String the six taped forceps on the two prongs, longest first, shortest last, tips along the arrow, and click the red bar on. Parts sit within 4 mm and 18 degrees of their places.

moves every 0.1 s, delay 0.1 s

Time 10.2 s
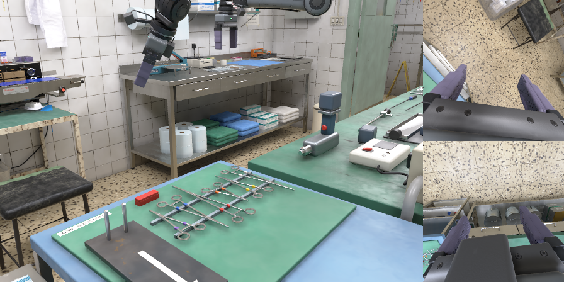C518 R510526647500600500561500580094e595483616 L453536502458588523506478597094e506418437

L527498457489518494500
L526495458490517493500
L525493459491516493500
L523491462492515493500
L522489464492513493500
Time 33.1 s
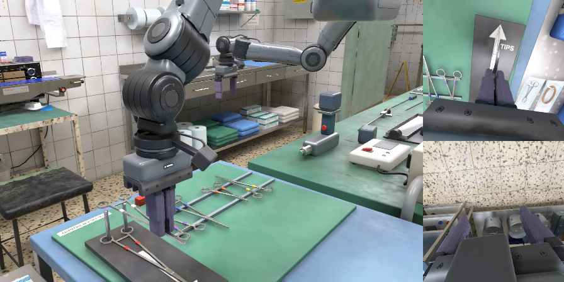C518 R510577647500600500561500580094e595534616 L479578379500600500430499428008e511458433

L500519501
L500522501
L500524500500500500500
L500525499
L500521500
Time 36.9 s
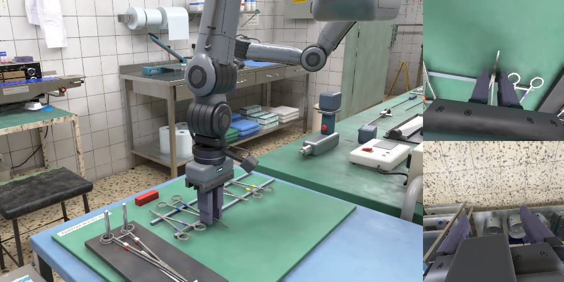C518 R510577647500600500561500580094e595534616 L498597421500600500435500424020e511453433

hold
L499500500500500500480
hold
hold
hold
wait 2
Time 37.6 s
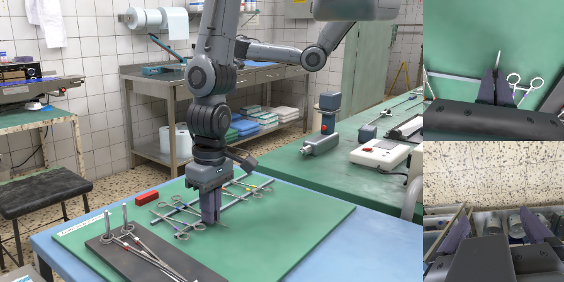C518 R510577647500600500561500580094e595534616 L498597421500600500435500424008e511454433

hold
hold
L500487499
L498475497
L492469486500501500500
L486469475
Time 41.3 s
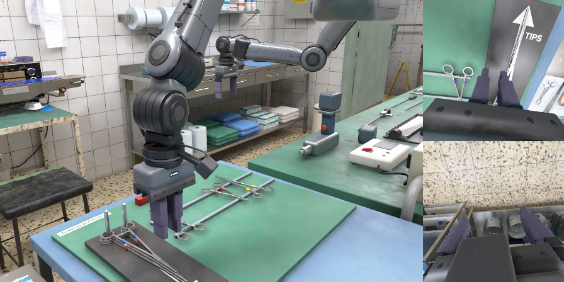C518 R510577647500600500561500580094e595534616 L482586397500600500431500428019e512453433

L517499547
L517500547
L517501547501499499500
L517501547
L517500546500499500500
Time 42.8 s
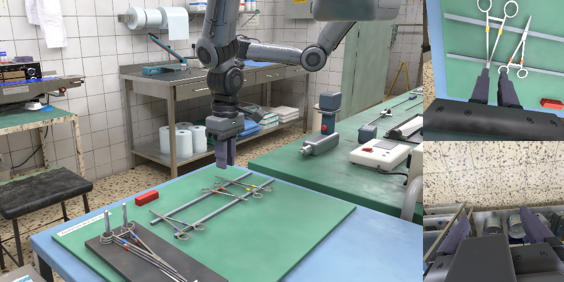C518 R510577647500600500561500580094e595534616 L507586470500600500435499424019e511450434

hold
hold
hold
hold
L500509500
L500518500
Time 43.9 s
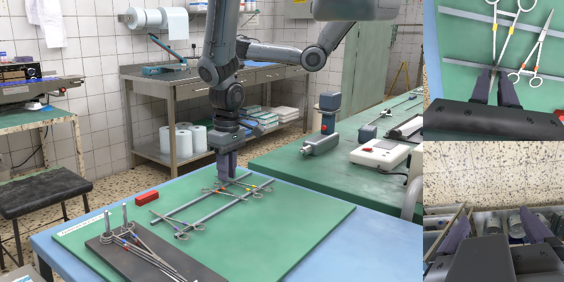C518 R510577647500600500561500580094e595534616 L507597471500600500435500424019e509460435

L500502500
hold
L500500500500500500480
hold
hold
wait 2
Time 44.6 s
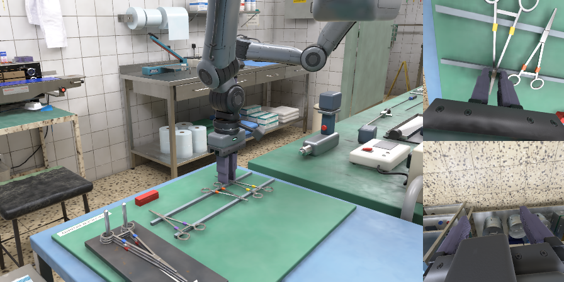C518 R510577647500600500561500580094e595534616 L507597472500600500435500424010e509461435

hold
hold
hold
L499487498
L497476493
L491477479500504500500
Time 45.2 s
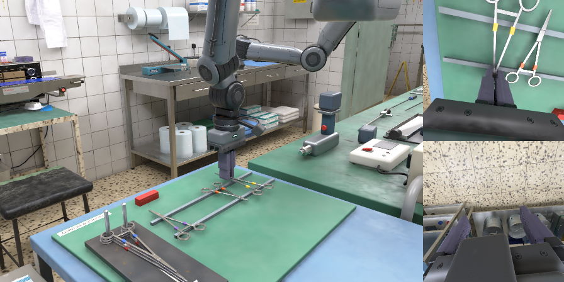C518 R510577647500600500561500580094e595534616 L507592470500600500435500424007e510455434

L486482464500508499500
L483486456500511499500e510474497
L482489454500513500500
L482490455500514500500
L482490455500515500500
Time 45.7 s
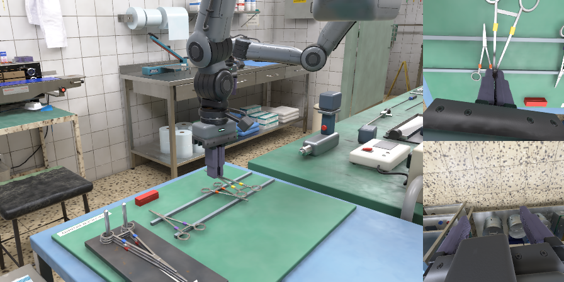C518 R510577647500600500561500580094e595533616 L498585447500600500420500440007e514442433

L481490454500516500500
L481490454499517500500
L482489455499517500500
L482490456500517500500
L482490455500516500500
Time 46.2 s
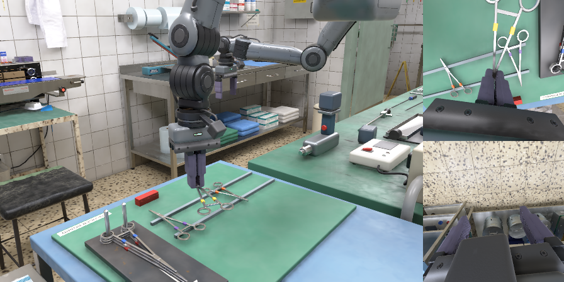C518 R510577647500600500561500580094e595533616 L488579422501600500405501469007e514438434

L482491454500516501500
L481494454499516501500
L481497454499515500500
L482500455499513500500
L483503457500511500500
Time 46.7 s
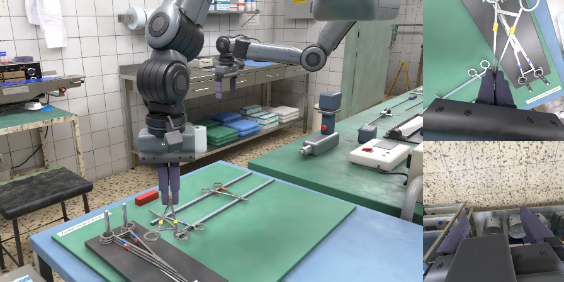C518 R510577647500600500561500580094e595533616 L478576396500600500400500498007e512446434

L486504465500507500500
L490503474499507501500
L494501486499521501500
L498500496499536500500
L500500500499545500500
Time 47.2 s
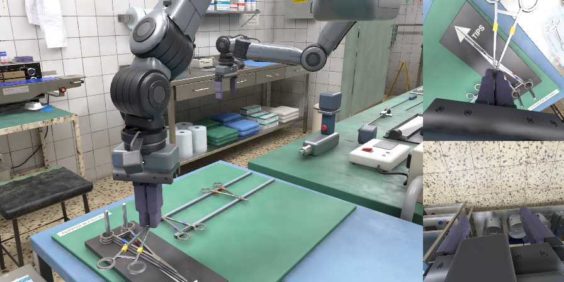C518 R510577647500600500561500580094e595533616 L474578385500600500406500533007e510456434

L500500500500550500500
L500500500500552500500
L500500500500553500500
L499500500500553500500
L500500500500552500500
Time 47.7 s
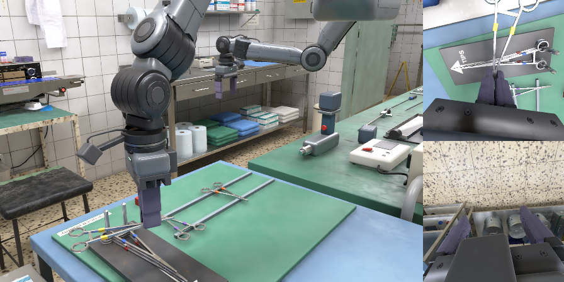C518 R510577647500600500561500580094e595533616 L474578385500600500476500597007e508456435

L500499500500552500500
L499499500500552500500
L499500500500549500500
L500500500500542500500
L500500500500525500500
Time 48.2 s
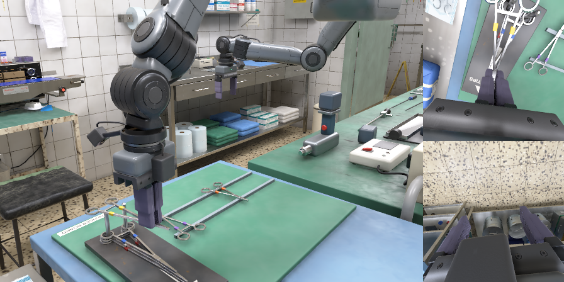C518 R510577647500600500561500580094e595533616 L474578385500600500564500577007e506456437

hold
hold
hold
L500507500
L500516500
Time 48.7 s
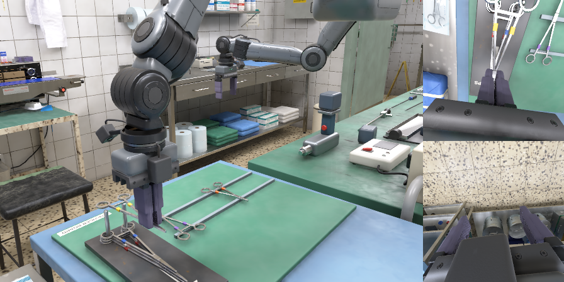C518 R510577647500600500561500580094e595533616 L473579385500600500569500572007e507457437

L501525500500501500500
L501529500
L500525500
L499518500500500500513
L499509500
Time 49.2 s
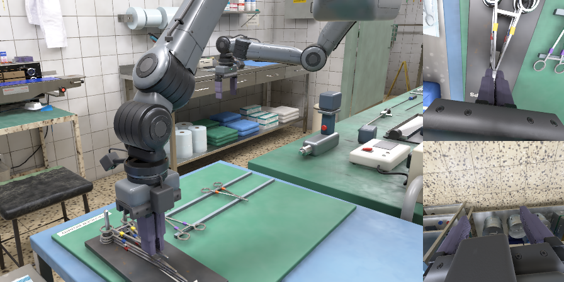C518 R510577647500600500561500580094e595533616 L474592385500600500570500572007e510470434

hold
hold
hold
hold
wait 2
L500488503
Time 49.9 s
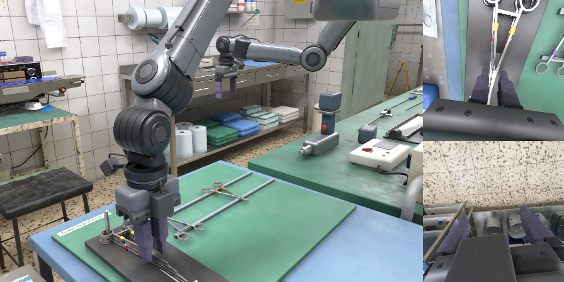C518 R510577647500600500561500580094e595533616 L474592385500600500570500572020e510471434

L499477509
L497480525500499500500
L497492542500498500500
L497500551501498500500
L496501552501498500500
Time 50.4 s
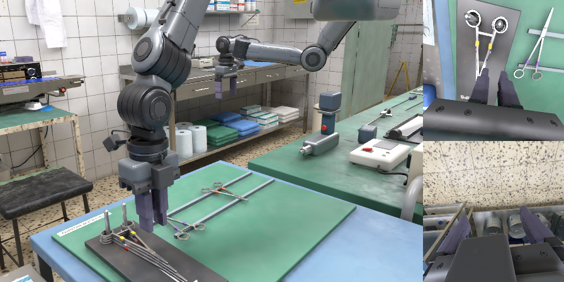C518 R510577647500600500561500580094e595533616 L472585401500600500568500573020e505454438

L496501551500497500500
L496501549
L497502540
L498501528500499500500
L499500514
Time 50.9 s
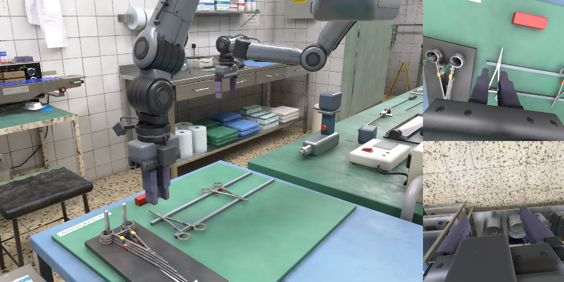C518 R510577647500600500561500580094e595533616 L470586425500600500566501576020e503448441

hold
hold
hold
L501509500
L500518500
L501522500
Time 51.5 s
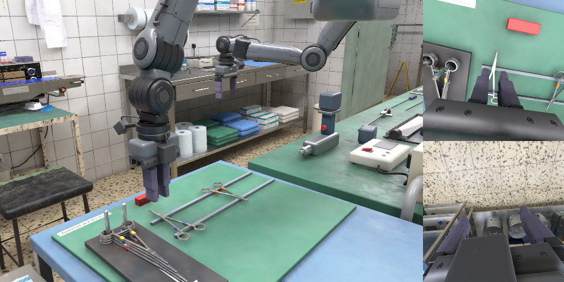C518 R510577647500600500561500580094e595533616 L470589426500600500565500576020e503452440

L500520500
L500516500
L500510500
L500505500
hold
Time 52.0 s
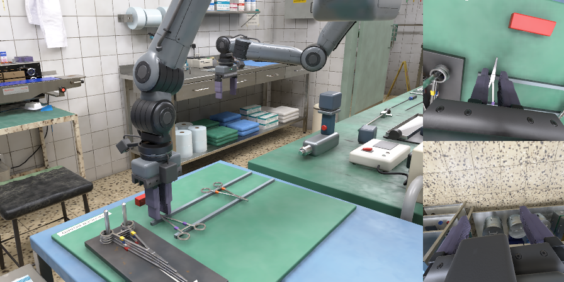C518 R510577647500600500561500580094e595533616 L470597426500600500565500576020e505460438

hold
L500500500500500500480
hold
hold
hold
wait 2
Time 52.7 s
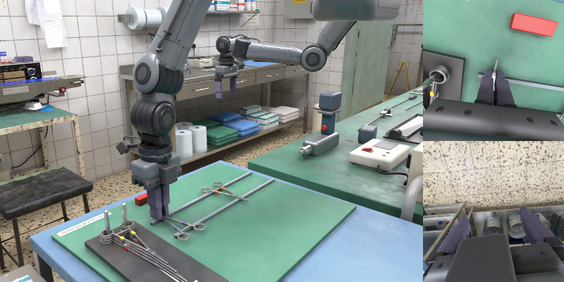C518 R510577647500600500561500580094e595533616 L470597426500600500565500576008e505460438

hold
hold
L500488500
L500474498
L498465490500498500500
L499463482501495499500
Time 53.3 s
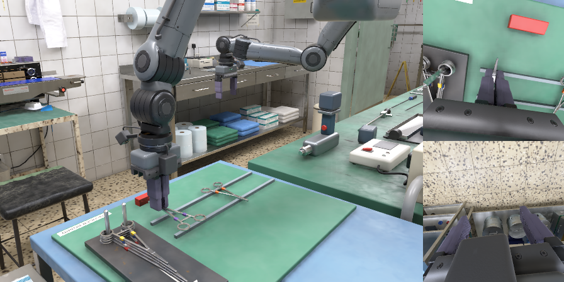C518 R510577647500600500561500580094e595533616 L470588424500600500564501577008e503450441

L500468471500490499500
L501476463500485500500
L501485460500483500500
L500493459500484500500
L500500458500484500500
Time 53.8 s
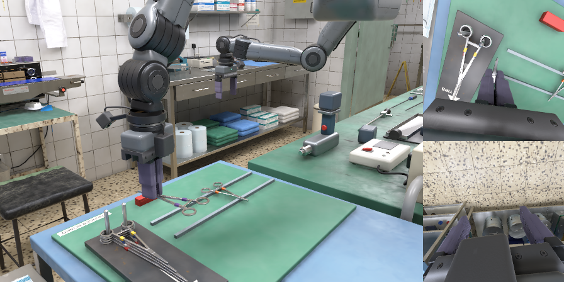C518 R510577647500600500561500580094e595533616 L470576405500600500542500591008e505445440

L500503457500485500500
L500503464499489500500
L500502474499490500500
L499501486500479501500
L500501495500465500500
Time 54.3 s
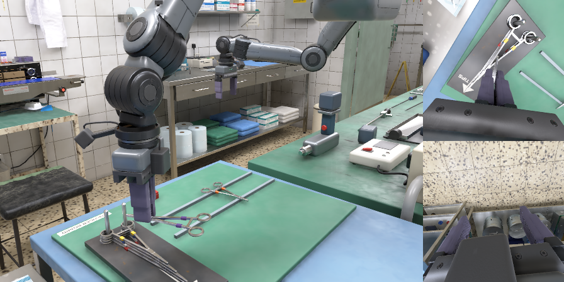C518 R510577647500600500561500580094e595533616 L471577388500600500513500599008e507455436

L500501500499455500500
L500500501499450500500
L500499500500449500500
L501500499500449500500
L501500500500449500500
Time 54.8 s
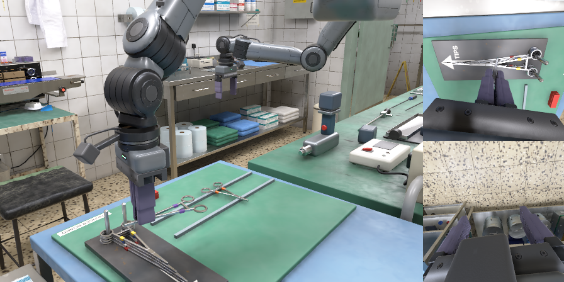C518 R510577647500600500561500580094e595533616 L471578388500600500429500570008e509455435

L500500501500449500500
L500499500500448499500
L500500499500448499500
L500500500500449500500
L500500500500450500500
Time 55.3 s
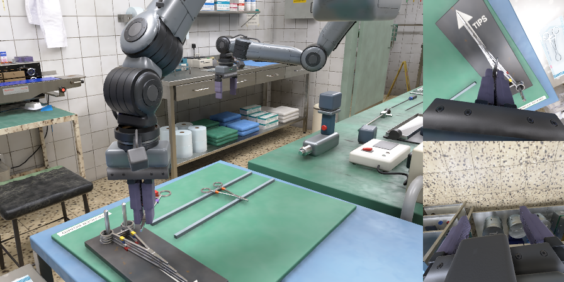C518 R510577647500600500561500580094e595533616 L471578388500600500402500479008e511456434

L500499500500453500500
L500500500500459500500
L500500500500475500500
hold
L500500500500499500500
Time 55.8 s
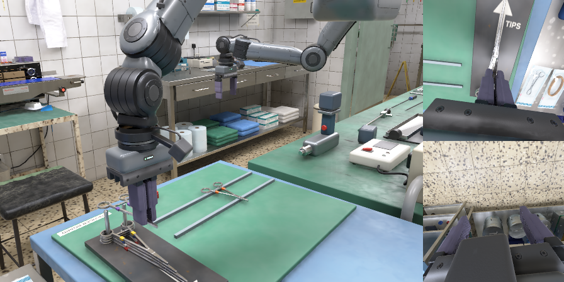C518 R510577647500600500561500580094e595533616 L471578388500600500430500428008e512456433

hold
L500501500
L499507500
L499514500
L500522500
L500526500
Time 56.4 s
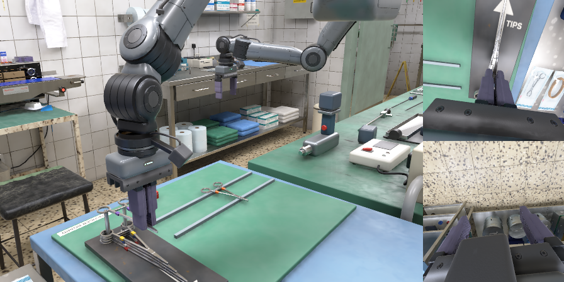C518 R510577647500600500561500580094e595533616 L471582388501600500431500428008e510462434

L500523501
L500516500500500501512
L500508499
hold
hold
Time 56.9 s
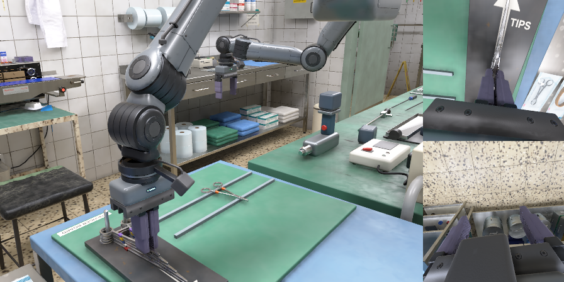C518 R510577647500600500561500580094e595533616 L471591388500600500431500428008e509469435

hold
hold
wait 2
L502488502
L505478507
L514481519500499500500
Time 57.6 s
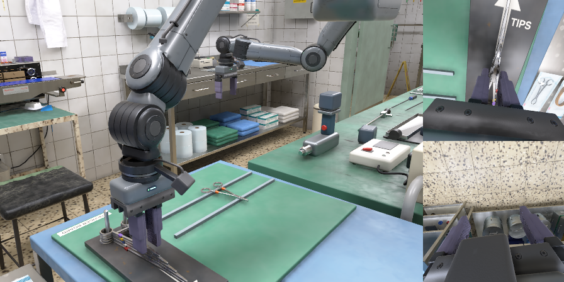C518 R510577647500600500561500580094e595533616 L471588389500600500431500428020e510462434

L525492533e512466492
L530499540500499499500
L531502541
L530502540500499500500
L530502540501498500500
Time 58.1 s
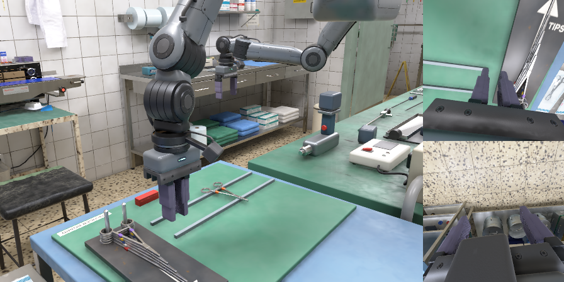C518 R510577647500600500561500580094e595534616 L485585407500600499432499427020e516447431

L530502540
L530502540500499499500
L530501540500498500500
L530502540
L530502539
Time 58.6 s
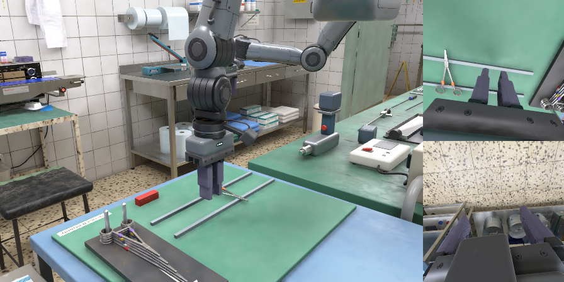C518 R510577647500600500561500580094e595534616 L501585430499600500434499425020e519441431

L528502538500499499500
L523501531
L516501522
L509500510501500500500
L503500503
